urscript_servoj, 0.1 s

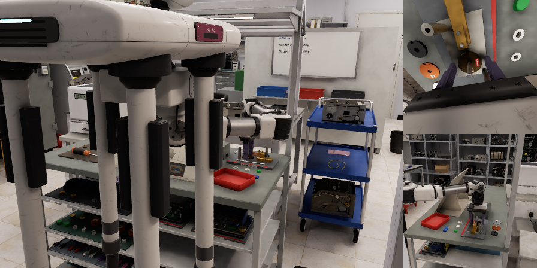R joints 50 85 -88 86 85 -92 127, 808 -72 38, 0 0 -100, -100 2 0, 65. Torso joints 661. Base. Camera -631 -473 514, 89 39 -25, 41 -91 1
servoj([0.8790, 1.4907, -1.5385, 1.5078, 1.4865, -1.6012, 2.2154])
rq_move(105)
set_torso([0.661])
set_base([0.000, 0.000, 0.0000])

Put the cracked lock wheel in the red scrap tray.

servoj([0.8789, 1.4859, -1.5413, 1.5072, 1.4818, -1.5981, 2.2149])
rq_move(197)
set_base([0.000, 0.000, -0.0001])
